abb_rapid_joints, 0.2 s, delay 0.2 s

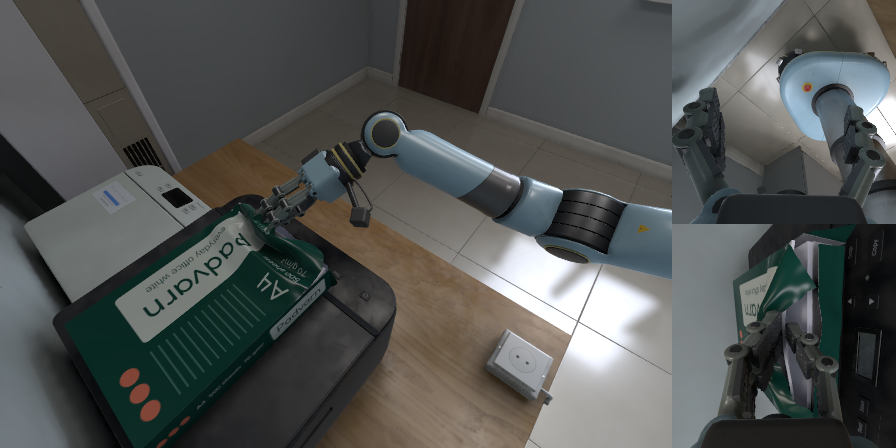R joints 47 45 59 74 -63 33, 691 -552 1076, 84 29 -46, -35 -36 -87, 3. L joints -12 0 125 0 -111 0, 283 241 759, 0 0 -100, 0 -100 0, 104. Torso joints 440. Camera 586 -201 1471, -1 -65 -76, -100 6 -4
T_ROB_R: MoveAbsJ [47.3,45.3,59.4,74.3,-63.0,32.6], vmax, fine, tool0;
T_ROB_R: g_MoveTo 3.4;
T_ROB_L: MoveAbsJ [-11.7,0.0,125.3,0.0,-111.2,0.0], vmax, fine, tool0;
T_ROB_L: g_MoveTo 104.0;
Set_torso [440.1];

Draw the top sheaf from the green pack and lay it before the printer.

T_ROB_R: MoveAbsJ [46.3,45.5,57.5,79.5,-60.3,29.9], vmax, fine, tool0;
T_ROB_R: g_MoveTo 0.3;
T_ROB_L: MoveAbsJ [-11.7,0.0,125.3,0.0,-111.3,0.0], vmax, fine, tool0;
